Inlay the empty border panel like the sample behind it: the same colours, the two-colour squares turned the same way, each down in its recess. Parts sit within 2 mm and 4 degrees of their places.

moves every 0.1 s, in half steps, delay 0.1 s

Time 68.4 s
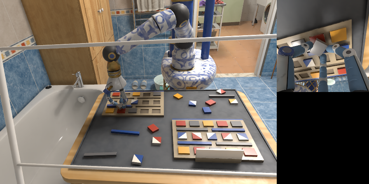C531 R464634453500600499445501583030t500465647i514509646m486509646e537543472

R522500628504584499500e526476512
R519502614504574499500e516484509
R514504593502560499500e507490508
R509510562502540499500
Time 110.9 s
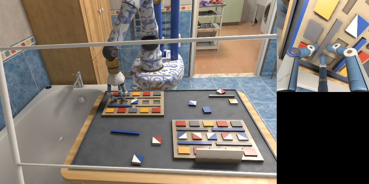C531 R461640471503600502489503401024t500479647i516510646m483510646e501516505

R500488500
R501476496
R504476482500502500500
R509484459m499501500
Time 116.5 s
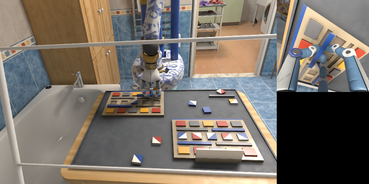C531 R503636466495600500489499401017t500483646i514509646m486509646e520512517

R500500500
hold
R498500501
R496506499503500497500i498499499
R496512499507500495500
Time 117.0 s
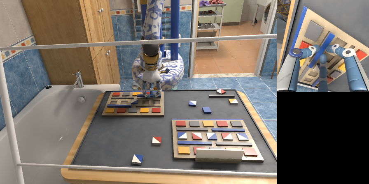C531 R503637467496600500489500401017t500483646i514509646m486509646e520512517

R497510499
R498506501
R500504500
hold
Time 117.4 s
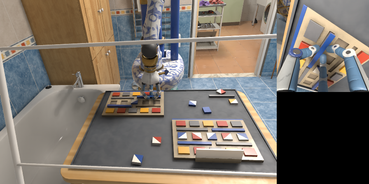C531 R502639467497600504489503401017t500483646i513509646m486509646e520513513

R500502500
hold
hold
hold
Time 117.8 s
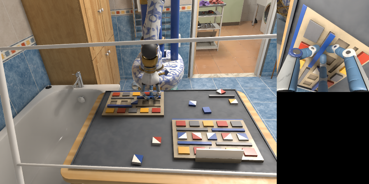C531 R502640467498600503489503401017t500483646i513509646m486509646e520513513

Rt500498500i501501500m499501500
hold
hold
Rt500498500i501500500m499500500
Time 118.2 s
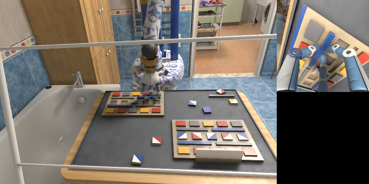C531 R502640467497600503489503401019t500481647i514510646m486510646e520513513

Ri502500500m498500500
Rt500498500
hold
Ri502500500m499500500
Rm499500500
hold
Ri501500500m499501500
Ri501501500
R500498500i509505501m491505501
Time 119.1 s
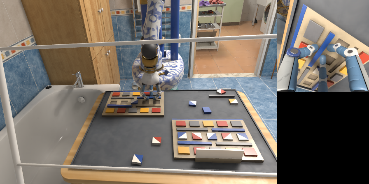C531 R502640467497600503489503401025t500479647i517510646m483510646e520513513

R500488500
R503478501
R517476500
R537482502500502500500
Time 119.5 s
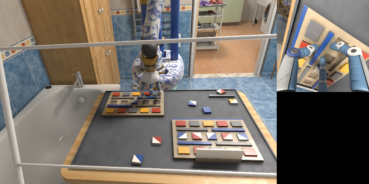C531 R503637467498600503489503401037t500479647i525515647m475514647e520512515

R563490503499502498500
R585498506497502499500
R605500507497502497500e530500519
R611500507
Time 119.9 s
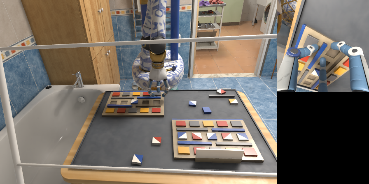C531 R515635467498600502488502401038t500479647i526515647m474515647e522511519

R600498507497500497500
R579500506
R553500505
R529502503
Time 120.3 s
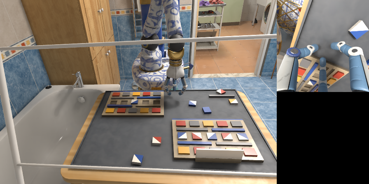C531 R535635468499600500487500401038t500479647i526515647m474515647e528512522

R511502500
R502500499499502498500
hold
hold
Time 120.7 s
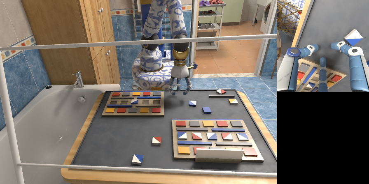C531 R539636469499600500487500401038t500479647i526515647m474515647e529512522

hold
B500505500
B500513500
B500523500
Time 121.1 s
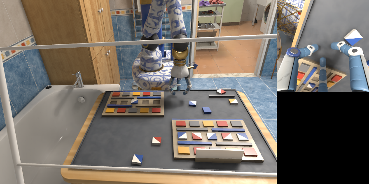C531 R539635468500600500487500401038t500479647i526515647m474515647e530512522

B500531500
B500538500
B500543500
B500547500
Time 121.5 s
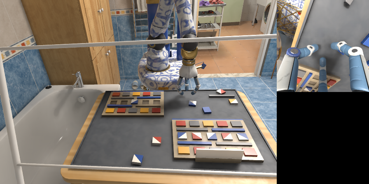C531 R551635467500600500487500401038t500479647i526515647m474515647e542512521

B500548500
B500548500
B500546500
B500541500
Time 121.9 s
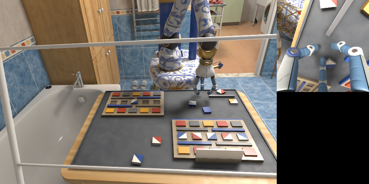C531 R571635465500600500487500401038t500479647i526515647m474515647e562512518

B500535500
B500527500
B501519500
B501510500
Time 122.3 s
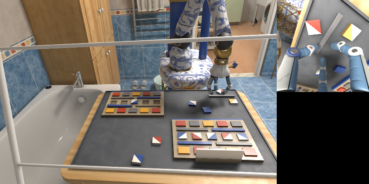C531 R586635463500600500487500401038t500479647i526515647m474515647e577512517

hold
hold
hold
hold
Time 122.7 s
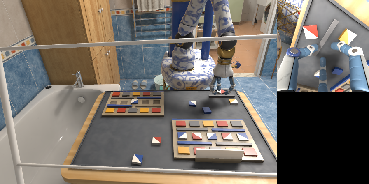C531 R588635462500600500487500401038t500479647i526515647m474515647e579512516

hold
Rt500495500
Rt500491500
hold
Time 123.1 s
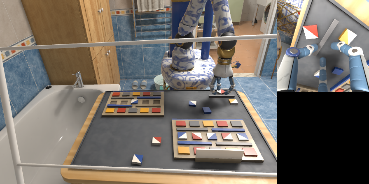C531 R588635462500600500487500401040t500477647i526515647m474515647e579512516

hold
hold
hold
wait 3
R498512501
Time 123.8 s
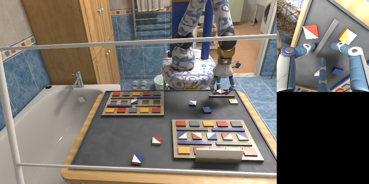C531 R588635462500600500487500401044t500470647i526515647m474515647e579512516

R499524503
R499520503
hold
hold
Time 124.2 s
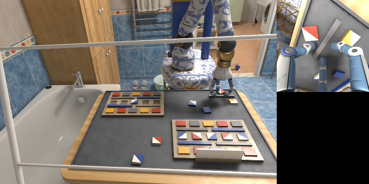C531 R588639463500600500487500401044t500470647i526515647m474515647e581513514

hold
R500514500t500503500i498498500m503498500
R500526500t500508500i493496500m508496500
R501522497t500512500i490494500m511494500
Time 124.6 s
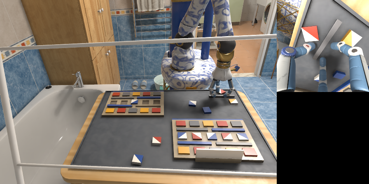C531 R588641463500600500487500401041t500472647i525514647m475514647e581513513

Rt500512500i489494500m511494500
Rt500503499i496498498m504497498
Rt500503499i495497498m505497498
Rt500504498i495497498m505497498
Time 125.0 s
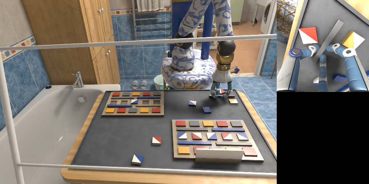C531 R588643462500600500487500401020t500481647i516509646m485509646e583515511

hold
R498496501i497498499
R496484499500504500500
R487470500500512500500t500504499m502497499
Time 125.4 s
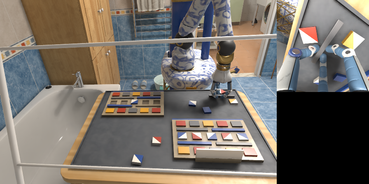C531 R588642463500600500486500401016t500482646i513508646m488508646e582515511

R469460496500530500500
R450458492500550500500
R428472488500572500500
R411490487500588500500
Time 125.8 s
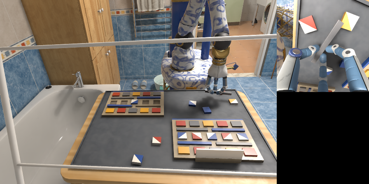C531 R580634461500600500460500408016t500482647i513509646m488508646e577512516

R402498486499598498500
R399500485499602498500i499497500m501497499
R398500483500604500500e507510472
R398502483501602502500e513514466
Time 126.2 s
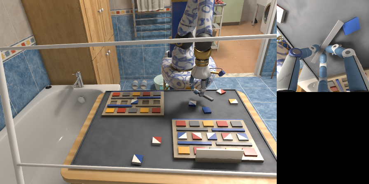C531 R560634459502600499410501457016t500482647i513508646m487508646e573511514

R399500485499602503500e511518460
R397500484498604501500e508520452
R399500485498602501500
R399500485499602503500
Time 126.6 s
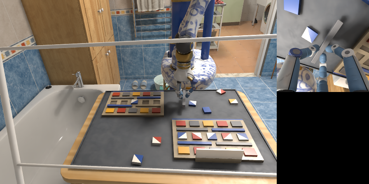C531 R539634456500600498405501530016t500482647i513508646m487508646e575515505

R399500485499602503500
R399500485499602503500
R399502485501602502500
R405502485501596502500
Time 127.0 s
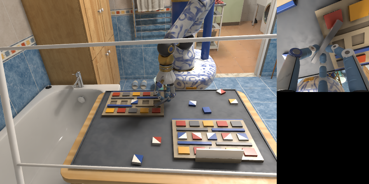C531 R517634453498600498451500587016t500482647i513508646m487508646e575523491

R419504487501582502500
R435506489499568503500
R457512494499544503500
R478518497499524503500
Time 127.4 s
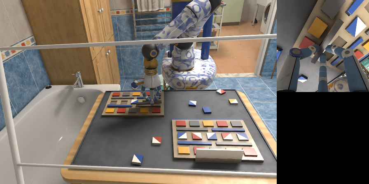C531 R501635450497600500505500600016t500482647i513508646m487508646e570533478

R491514499
R497504499500502500500
hold
hold
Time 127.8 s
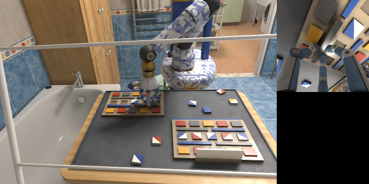C531 R499637450496600501512500599016t500482647i513508646m487508646e569536475

R508504504501498504500
R513508506504498505500
R512508504
R505506502
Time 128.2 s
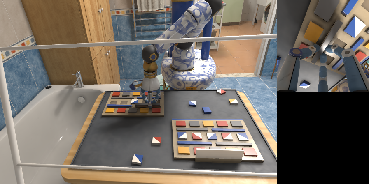C531 R501638451494600502511498599016t500482647i513508646m487508646e571536475

R500506500
R500504500
R500502500
hold
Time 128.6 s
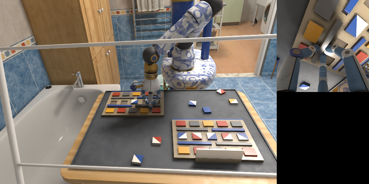C531 R501639451494600502511498599016t500482647i513508646m487508646e571536475

hold
Rt500498500i501501500m499501500
hold
hold
Rt500498500i502500500m498500500
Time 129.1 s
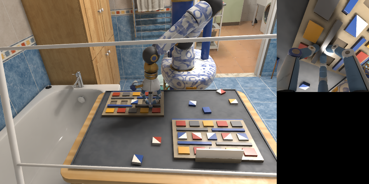C531 R501639451494600502511498599018t500481647i514509646m487509646e571536475

hold
Rt500498500
Rt500498500i501501500m499501500
Ri501501500m499501500
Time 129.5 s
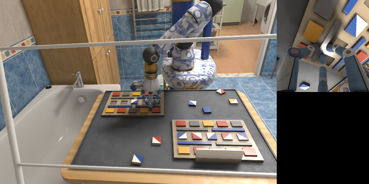C531 R501639451494600502511498599021t500480646i515509646m485509646e571536475

Rt500498500
Rt500498500i501501500m499501500
Ri501501500m499501500
hold
R500498500i505503500m495503500
R500488500
R504478501500496500500i504502500e510492509
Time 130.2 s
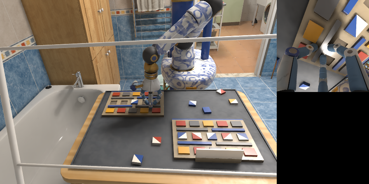C531 R501639451494600502511498599028t500477646i519512646m482511646e571536475

R518478504500486500500e517484519
R539484509500472500500e523474530
R566490517499454498500e532460548
R590496521499438498500i500499500
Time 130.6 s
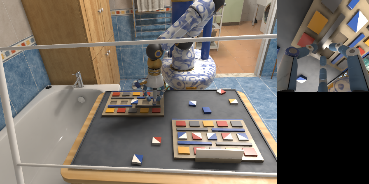C531 R507635452494600501497499600032t500477646i521513647m479513646e574533479

R609498525499426498500
R620498527501418497500
R623500530501414497500
R621500529503414497500
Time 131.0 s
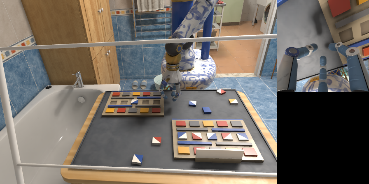C531 R530635457495600498445499583032t500477646i521512646m479513646e582522495

R621498529503414497500
R623498528503414497500
R625500530503416497500
R625500530503416497500
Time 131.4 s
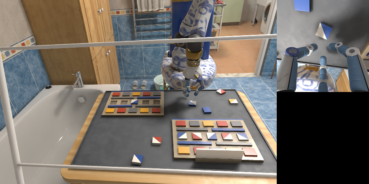C531 R556635463498600498406499535032t500477646i521512646m479513646e582514513

R623498528504416499500
R616498527504418499500
R602500523503430497500
R581502520503444497500
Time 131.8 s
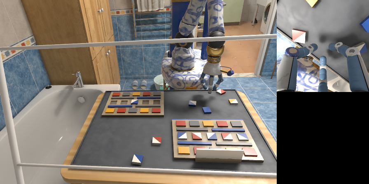C531 R581635469499600499403499476032t500477646i521512646m479513646e581511522

R553508511501464497500
R530514506502480499500
R511510502
hold
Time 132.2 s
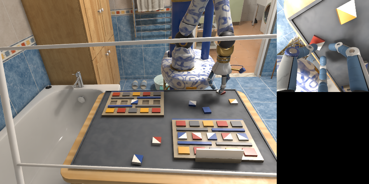C531 R590637471499600500412499453032t500477646i521512646m479513646e584512523

R500500500499500498500
hold
hold
Rt500486500
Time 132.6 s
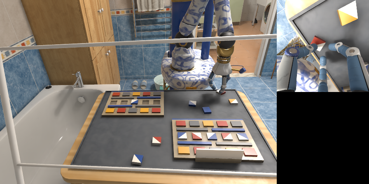C531 R591637471500600500412500453032t500477646i521512646m479513646e584512523

Rt500483501
Rt500482501
Rt500481500m499500501
Rt500485499
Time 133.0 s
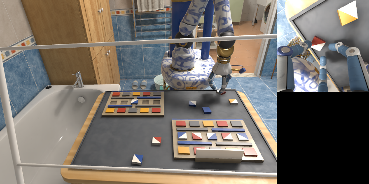C531 R591637471500600500412500453044t500459647i521512646m479513646e584512523

Rt500490499
hold
hold
hold
R498520501t500506500i496498500m505497500
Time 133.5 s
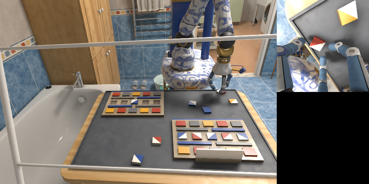C531 R591637471500600500412500453053t500446646i521512646m478513647e584512523

R498536501t500512500
R498530501t500512500i496498500m505497499
Rt500512500i496498500m505497499
Rt500512500i496498500
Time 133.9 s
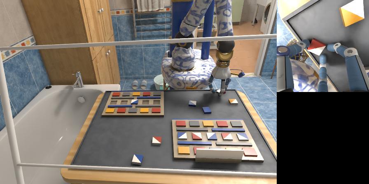C531 R590642471500600500412500453039t500457647i518510647m483510647e588514519

Rt500512500
Rt500501499i498499499
R500500500t500502498i495496497m505495497
R500498500
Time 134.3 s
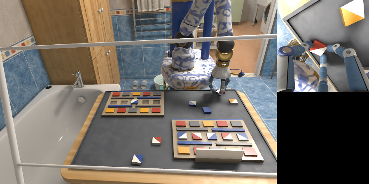C531 R590642471500600500412500453033t500463647i515510647m485510647e588514519

R500484500t500505499i495496498m506495497e496496514
R497468499500498500500i498497500m504496499
R484462497500488500500
R466464495500474500500
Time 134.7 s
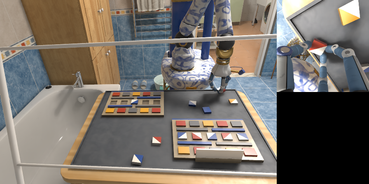C531 R590638471500600500412500452030t500462646i513508646m487509646e586513522

R437478491500450500500
R411492487500430500500m502495498
R388498485499414503500
R378500484499404503500
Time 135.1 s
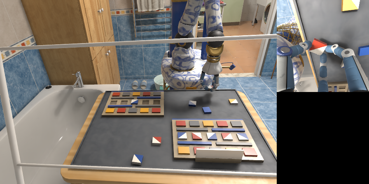C531 R575634469501600500438501422030t500462647i513508646m487509646e576510522

R371500482499398503500
R370502481499398503500
R370500481499396503500
R369500483501396502500
